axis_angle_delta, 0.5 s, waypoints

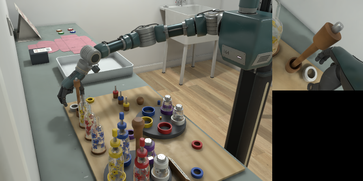R 758 -244 57, -1 -1 -100, 100 8 -1, 61, tips 15 9 125, 23 85 126, 6 85 125, -10 40 66, -22 39 59. Base. Camera 930 747 621, -39 -79 -47, -90 44 0

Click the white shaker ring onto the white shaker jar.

position: -0.2 0.0 -2.8; gripper: 4.5; thumb: 0.0 0.8 0.0; index: 0.0 -0.9 0.0; middle: 0.0 -1.0 0.0; ring: 0.0 0.0 -0.1; little: 0.0 0.0 0.0
base: 0.0 -0.1 0.0
